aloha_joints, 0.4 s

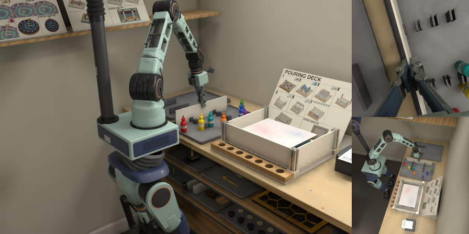R joints -36 41 -8 97 0 33 32, 530 265 943, 18 0 -98, -1 -100 0, 3. Torso joints 428. Base. Camera -726 -1227 1647, 55 75 -37, 80 -60 -4
[-0.632, 0.713, -0.136, 1.693, -0.002, 0.584, 0.550, 0.02, 0.428, 0.000, 0.000, 0.000]

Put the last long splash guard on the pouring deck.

[-0.633, 0.605, -0.148, 1.674, -0.007, 0.714, 0.553, 0.00, 0.428, 0.000, 0.000, 0.000]
